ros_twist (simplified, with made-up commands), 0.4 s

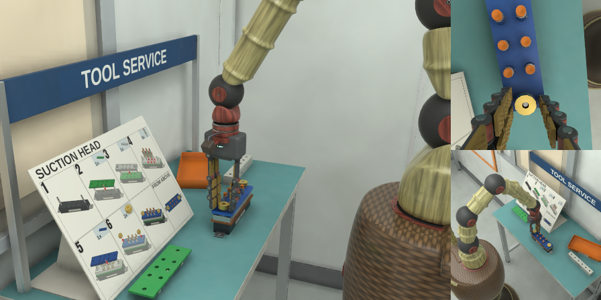R 513 19 87, -1 0 -100, -100 0 1, 35. Base. Camera 45 985 605, 41 -85 -34, -90 -44 3

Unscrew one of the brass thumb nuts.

twist: {linear: {x: -0.001, y: 0.002, z: 0.001}, angular: {x: -0.03, y: 0.00, z: -1.94}}
gripper: {position: 0.035}
cmd_vel: {linear: {x: 0.000, y: 0.000}, angular: {z: 0.000}}
